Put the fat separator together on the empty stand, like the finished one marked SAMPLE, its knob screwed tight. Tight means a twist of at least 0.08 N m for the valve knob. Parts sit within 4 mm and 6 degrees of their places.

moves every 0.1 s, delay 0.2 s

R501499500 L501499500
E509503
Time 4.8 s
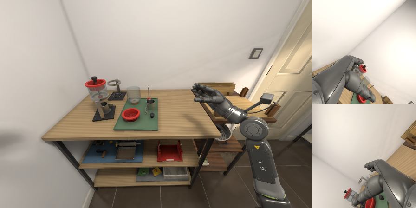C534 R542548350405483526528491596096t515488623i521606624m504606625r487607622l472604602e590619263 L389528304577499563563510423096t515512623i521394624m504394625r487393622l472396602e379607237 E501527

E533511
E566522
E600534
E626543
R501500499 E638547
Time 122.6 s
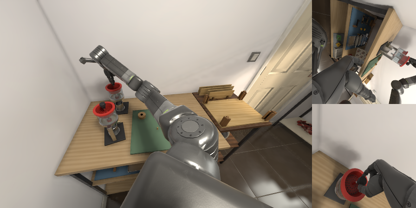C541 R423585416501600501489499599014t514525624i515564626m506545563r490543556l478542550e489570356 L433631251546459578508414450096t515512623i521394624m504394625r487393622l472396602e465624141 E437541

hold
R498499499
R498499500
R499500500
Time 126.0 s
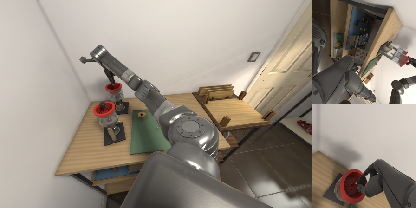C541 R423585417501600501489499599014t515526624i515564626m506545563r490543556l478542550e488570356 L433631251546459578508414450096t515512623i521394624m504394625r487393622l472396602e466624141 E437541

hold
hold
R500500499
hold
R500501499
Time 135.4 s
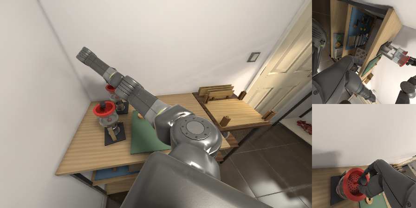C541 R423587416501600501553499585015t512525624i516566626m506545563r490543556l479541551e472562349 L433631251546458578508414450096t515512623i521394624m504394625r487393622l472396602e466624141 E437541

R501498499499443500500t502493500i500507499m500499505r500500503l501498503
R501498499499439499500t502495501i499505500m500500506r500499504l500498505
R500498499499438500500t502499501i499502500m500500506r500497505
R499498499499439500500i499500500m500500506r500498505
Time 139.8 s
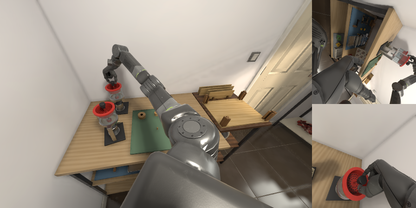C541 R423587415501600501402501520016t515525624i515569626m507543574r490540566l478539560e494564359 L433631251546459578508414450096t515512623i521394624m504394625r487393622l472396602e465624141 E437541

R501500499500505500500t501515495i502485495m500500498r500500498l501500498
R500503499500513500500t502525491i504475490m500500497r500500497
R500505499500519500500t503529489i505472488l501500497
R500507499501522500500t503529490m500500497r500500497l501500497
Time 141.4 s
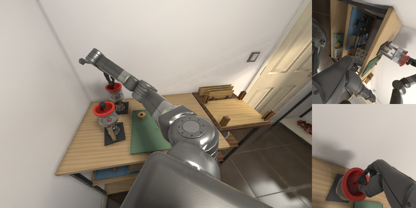C541 R423588416499600502520499598012t514527624i517565626m507544564r490541557l478541552e482568355 L433631251546458578508414450096t515512623i521394624m504394625r487393622l472396602e465624141 E437541

R500500500t499500500i500499500m500499501r500499500l500499501
R500498500500497499500t499499500i500501500
R500498501500479499500t499499500i500501500
R501499500500467499500t500499500i501502500
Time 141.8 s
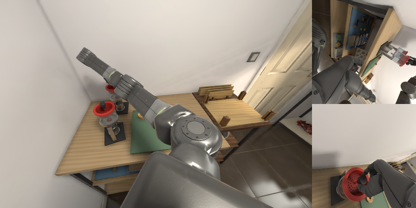C541 R423588416500600501557499582013t515527624i517566626m507544563r490542556l478541551e470558348 L433631251546458578508414450096t515512623i521394624m504394625r487393622l472396602e466624141 E437541

R502498499500459499500t500498500i501502500e543525521
R501498498500450500500t500494500i500506500m500500504r500499502l501499502
R501498499499443500500t500495500i498505500m500500506r500499506l501498503
R500498499499438500500m500500506r500500505l501499505
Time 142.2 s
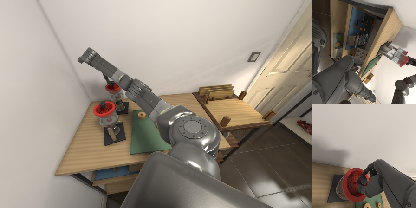C541 R423588415501600501530499595016t514525624i517568626m507544564r490541557l478541552e481567353 L433631251546459578508414450096t515512623i521394624m504394625r487393622l472396602e466624141 E437541

R500498499499438500500t501499500m499500506r500500503
R499498499499439500500r500500502
R499498500499442500500m500500503r500500502l500500502e509488504
R499498500500446501500
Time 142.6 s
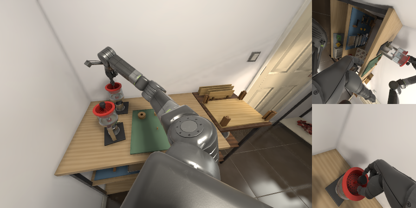C541 R423587415502600501455500589023t514520624i516573626m507543570r490540562l479539556e497571359 L433631251546459578508414450096t515512623i521394624m504394625r487393622l472396602e465624141 E437541

R499498500500450501500r500500502l500500502
R499498499499463500500r500500502
R499498498500480500500
hold
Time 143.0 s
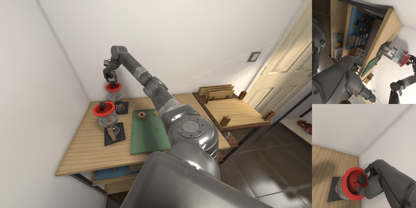C541 R423588415501600501404501527023t515520624i516573626m507543574r490540564l478539559e497566360 L433631251546459578508414450096t515512623i521394624m504394625r487393622l472396602e465624141 E437541

R500499499
R500499500500500500500
hold
hold
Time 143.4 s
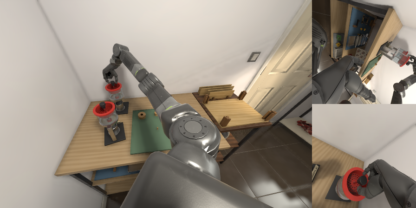C541 R423587415501600501400501509023t515520624i516573626m507543574r490540565l478539560e493562359 L433631251546459578508414450096t515512623i521394624m504394625r487393622l472396602e466624141 E437541

R500498497499501501500t500503500i499495499
R500497496t500504500i499494499
R501498497499502501500
R500498498t500504500i500496500
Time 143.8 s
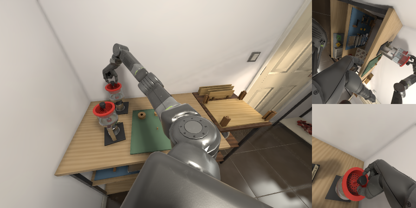C541 R423587415501600501400500509023t515520624i516573626m507543574r490540565l478539560e493562359 L433631251546458578508414450096t515512623i521394624m504394625r487393622l472396602e465624141 E437541

R500498499500502500500i500496500
R500499499500503500500t500503500
R500502499500509500500t500504500i500498500
R500504499500516500500t500505499i501495499
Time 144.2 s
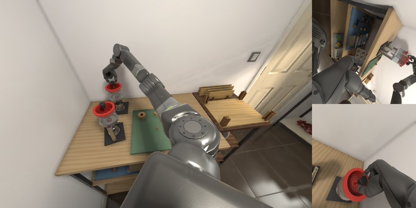C541 R423587415500600500401500511016t515524624i515568625m507543574r490540565l478539560e494563359 L433631251546459578508414450096t515512623i521394624m504394625r487393622l472396602e465624141 E437541

R500506499500521500500t501513497i502486496m500500498r500501498l500500498
R500506499500524499500t502521493i504477492m500500497r500500497l501500497
R500506499500534499500t503526491i504473489m500500497
R500505499500544499500t503526491m500500497r500500497l501501497
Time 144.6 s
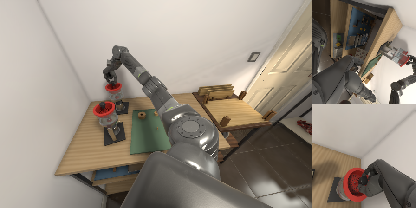C541 R423588415499600500404499529013t515527624i515566625m507543573r490540565l478539559e498567360 L433631251546459578508414450096t515512623i521394624m504394625r487393622l472396602e465624141 E437541

R500505499500551499500m500500497r500500497
R500505500500553499500i505473490m500500497l500500498e489502497
R499505500499553499500m500500497r500500497l500500498
R499505500499553499500
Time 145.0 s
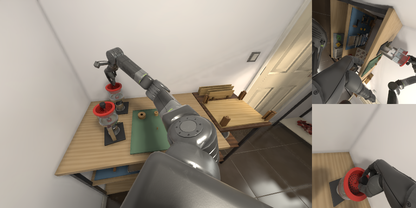C541 R423588415499600500426499567011t515528624i515565625m507543570r491540562l479540556e500572360 L433631251546458578508414450096t515512623i521394624m504394625r487393622l472396602e465624141 E437541

R499505499500553499500m500500497r499501497l500501498
R500505499500553499500
R500505499500548499500
R500505499499542498500t504526491i504474490m500501498r500501499l500501498
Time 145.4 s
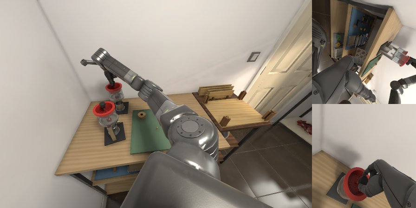C541 R423588415499600500487500599011t515528624i516565625m507543567r491540559l479540554e490569357 L433631251546458578508414450096t515512623i521394624m504394625r487393622l472396602e465624141 E437541

R500504499499534498500t503518495i503481494l500501499
R500499498499521499500t501505499i501494499m500500501l501500500
R500495498499505499500t500499500i499500500m500499501r500499501l500499501
R501495500499484499500t500499500i499501500
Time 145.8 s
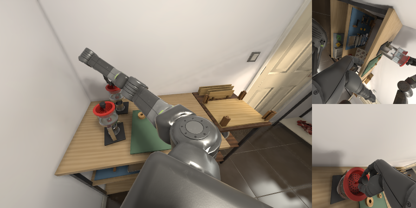C541 R423588415499600501551500586012t515528624i517565625m507544564r490542557l478541551e473561350 L433631251546458578508414450096t515512623i521394624m504394625r487393622l472396602e465624141 E437541

R501496500500468500500t500499500i500502500e536523521
R502498499500458500500t500498500i500502500
R502498498500450500500t500494500i500506500m500500502r500500501l501500502
R501499498500444500500t500495500m500500506r500499503l501499504
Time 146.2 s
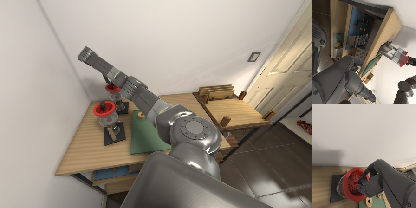C541 R423587415500600500545500589015t515525624i516567625m507543565r490541558l478540552e477563351 L433631251546458578507414450096t515512623i521394624m504394625r487393622l472396602e466624141 E437541

R500498499500439501500i499504500r500500506l501499503
R500498499499438501500m499500506
R500498499500439501500m499500504r500500502l500500502
R499498499500440501500t500504500i500497500m499500504r500500503l500500504e513488506
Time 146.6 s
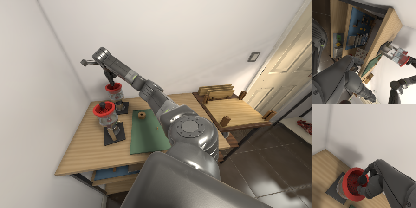C541 R423588415501600500468500595022t515520624i516573625m507543569r490540561l479540555e495570358 L433631251546459578508414450096t515512623i521394624m504394625r487393622l472396602e465624141 E437541

R499498500500444501500t500505500i500495500
R499497501500450501500
R498499499499460501500t500504500i500495500
R499498498500478501500t500503500i500494500
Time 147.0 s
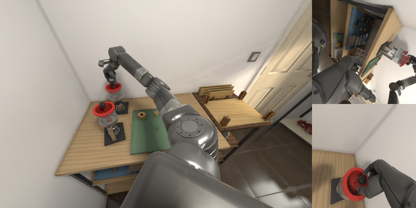C541 R423587415501600500410501544019t515523624i515571626m506543574r490540565l478539559e500567360 L433631251546459578508414450096t515512623i521394624m504394625r487393622l472396602e465624141 E437541

Rt500503500i500494500
R501499499501500500500i500496499
R500500500500505500500t501514496i502486495m500500498r500500498l501500498
R500503499500513500500t502524492i504477491m500500497r500500497
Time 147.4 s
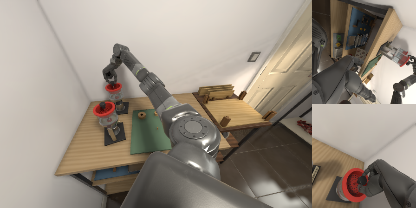C541 R423587414500600500400500509014t515525624i515567626m506543574r490540566l478539560e495562359 L433631251546458578508414450096t515512623i521394624m504394625r487393622l472396602e466624141 E437541

R500505499500519500500t503528490i504474490l501500497
R500507499500522500500t503528490i504474490m500500497r500500497e519514503
R500508499500528499500m500500497r500500497l500500498e516511503
R500508499499539499500m500500497l500500498e514510502
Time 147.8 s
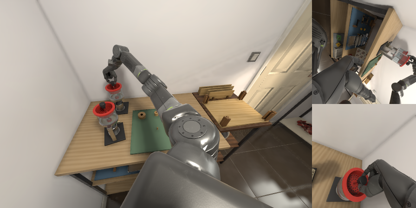C541 R423588415499600500403499523012t514527624i516565625m506543572r490540563l479539558e498565360 L433631251546459578508414450096t515512623i521394624m504394625r487393622l472396602e465624141 E437541

R499508499499548499500t505526491m500500497r500500497l500500498
R500508500499553499500
R499508500500554499500t507526491m500500497r500501497l500501498
R499508500500554499500
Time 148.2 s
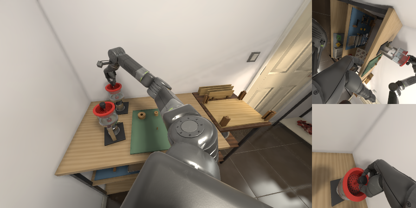C541 R422588415499600500424499565011t513528624i517565625m506543568r490540560l479540555e502569361 L433631251546458578508414450096t515512623i521394624m504394625r487393622l472396602e465624141 E437541

R499508499499554499500m500500497l500501498e465493491
R499508500499555499500
R500508500499552498500m500501498r499501499l500501498
R499508499499546498500
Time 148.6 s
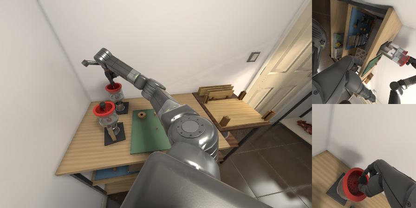C541 R422588415498600500485499599011t514528624i517565625m506543565r490541558l479541553e494568359 L433631251546458578508414450096t515512623i521394624m504394625r487393622l472396602e465624141 E437541

R499507499499540498500
R500505499499530498500t503514496i501486496
R500500499t499500500i500499500m500499501r501499500l500499501
R500498500500497499500t500499500i500501500
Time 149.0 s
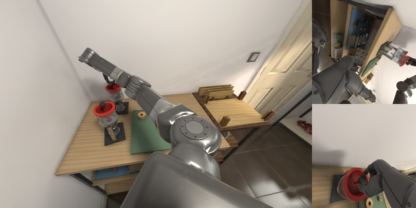C541 R423588415499600500546500589012t514528624i517565625m506544563r490542557l478542551e476560352 L433631251546458578508414450096t515512623i521394624m504394625r487393622l472396602e465624141 E437541

R500498500500479500500t500499500i500502500
R502498500500467500500t500499500i500502500
R502498499500459500500t500498500i500502500e547520523
R501498499500450500500t501494500i500506500m500500503r500499502l501500502
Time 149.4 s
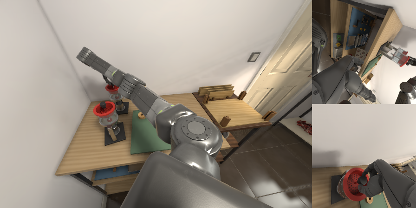C541 R423588415500600500548500588015t514526624i517568625m506543564r491541557l478541552e475559351 L433631251546458578507414450096t515512623i521394624m504394625r487393622l472396602e466624141 E437541

R501499498499442500500t501495500i499505500m500500506r499501505
R500498498499438500500i499503500m500500506r499500505l501499505
R500498499500438501500m500500506r500499504
R499498499500441501500i499500500m500500504r500498503l500499502
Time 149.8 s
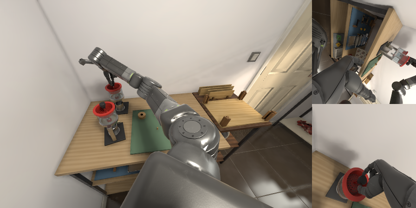C541 R423588415501600500497500600020t514522624i517572625m506543566r491540558l478540553e493567358 L433631251546459578508414450096t515512623i521394624m504394625r487393622l472396602e465624141 E437541

R500498500500443501500r500500502l500500502e510492504
R499498500499446501500m500501502r500501503
R499498500500449501500r500500502l500500502
R498499499500462501500r500500502
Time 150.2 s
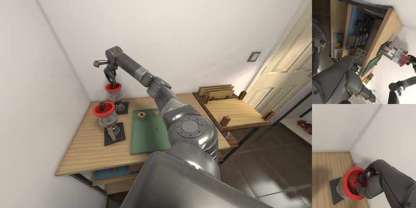C541 R423588414501600500419501559023t515520624i515573625m506543573r490539564l479539557e502567361 L433631251546459578508414450096t515512623i521394624m504394625r487393622l472396602e465624141 E437541

R499499499500480501500r500500501l500500501
hold
hold
R500498499
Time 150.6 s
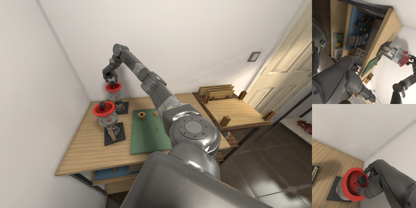C541 R423587415500600500401500511023t515520624i515574625m506544574r490540566l478539559e496561360 L433631250546459578508414450096t515512623i521394624m504394625r487393622l472396602e466624141 E437541

hold
Rt500503500i500496500
Rt500504500i500495500
R500499499501501500500t500504500i500495500
